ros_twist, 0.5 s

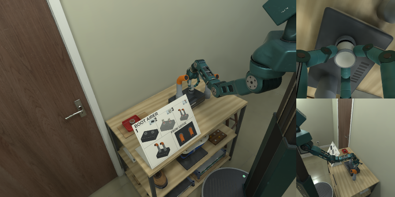R 387 -513 135, 1 -3 -100, -68 73 -3, 33, tips 0 -25 152, 21 12 152, -23 13 152. Base. Camera 354 750 1009, 25 -75 -61, -97 -23 -11

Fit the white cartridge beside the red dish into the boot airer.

twist: {linear: {x: 0.003, y: 0.000, z: -0.012}, angular: {x: 0.00, y: 0.00, z: 0.00}}
gripper: {position: 0.018}
thumb: {thumb_x: 0.000, thumb_y: 0.000, thumb_z: 0.000}
index: {index_x: 0.000, index_y: 0.000, index_z: 0.000}
middle: {middle_x: 0.000, middle_y: 0.000, middle_z: 0.002}
cmd_vel: {linear: {x: 0.000, y: 0.000}, angular: {z: 0.000}}
